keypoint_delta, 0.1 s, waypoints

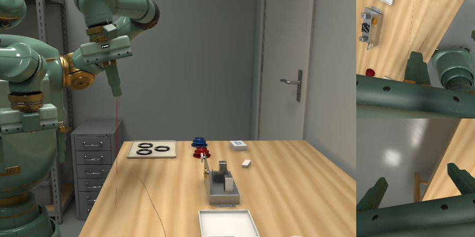R -318 266 734, 0 100 0, 86 0 51, 110. L -147 126 841, 20 98 0, -96 20 -17, 0. Camera 1232, 0 23 97, 100 0 0

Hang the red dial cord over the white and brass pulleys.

R500500500 L620500510500500500500500500
